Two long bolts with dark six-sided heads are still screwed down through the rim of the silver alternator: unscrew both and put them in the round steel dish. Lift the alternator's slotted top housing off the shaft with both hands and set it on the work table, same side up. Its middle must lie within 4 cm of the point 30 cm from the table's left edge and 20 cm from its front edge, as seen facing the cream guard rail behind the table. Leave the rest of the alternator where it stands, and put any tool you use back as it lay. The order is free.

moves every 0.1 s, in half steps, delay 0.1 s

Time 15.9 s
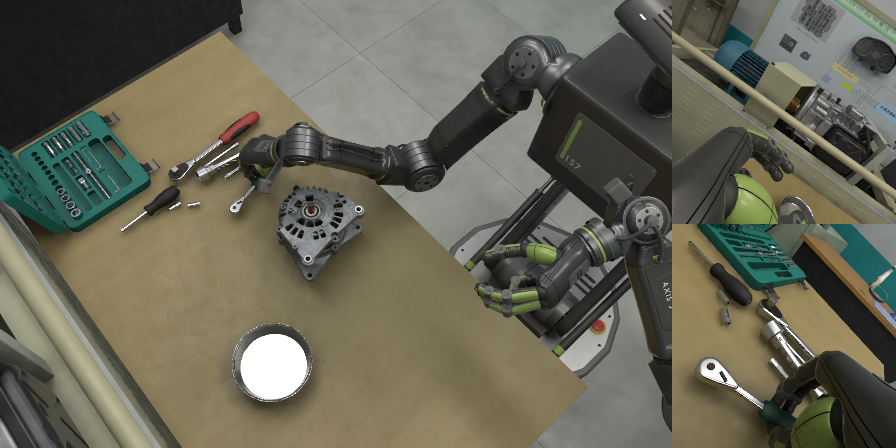C562 R457795440496600503417495555015t515530624i523560625m506560625r490540561l479540555e543788439 L548712342411535528530500595038t515480624i524427625m507427625r490460566l479461560e629737297

R501414498477488509500 L449496505499530502500
R501402498471486510500r500501497l500501498e472470480 L452496508500530503500
R501398498470486512500e469462478 L455496507502530501500
R504402493470484512500 L461496507500530500500
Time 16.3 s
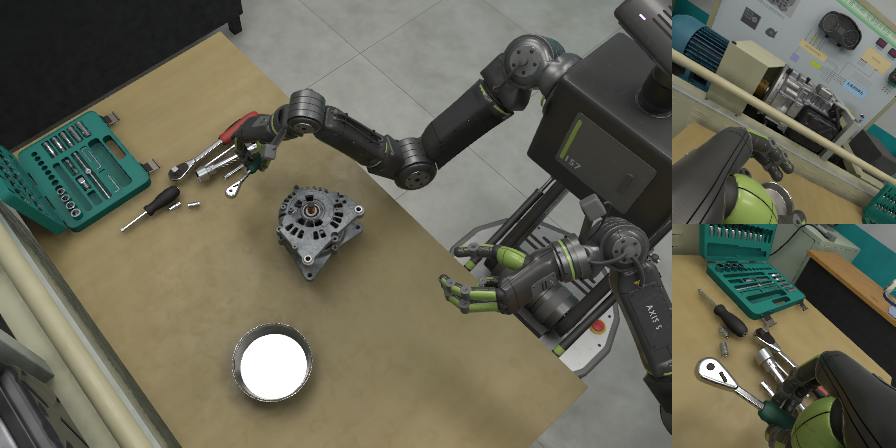C562 R457776438489598483412498547015t515530624i523560625m506560625r490541557l479540553e537782436 L537712344419534547550500587038t515480624i524427625m507427625r490460566l479461560e630741298

R510406488468484510500r500501499l500501499 L467496506499530502500
R520416475465478508500 L470498509500530500500
R530424460461472507500e481468479 L471498507500530500500
R539436446457468506500r499501499l500501499e489480488 L475498505500530500500
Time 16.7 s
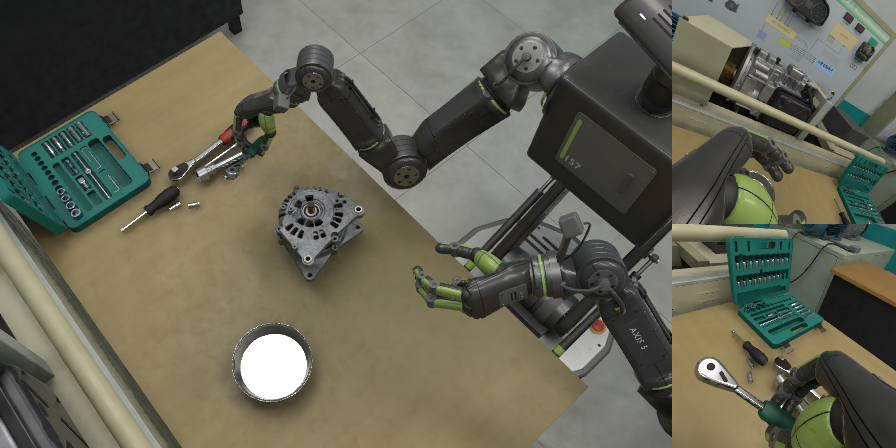C562 R460758432487589457405502532015t515530624i523560625m506560625r490541557l478541552e532775432 L530711346431535564568500573038t515480624i524427625m507427625r490460566l479461560e629742298

R546444434453464503500e495490491 L478498505502530501500
R551448428453462503500e501498493 L481498505500530503500
R552452426453464503500e505506497 L483498505499530502500
R554454425453464503500e511512499 L485498503500528500500
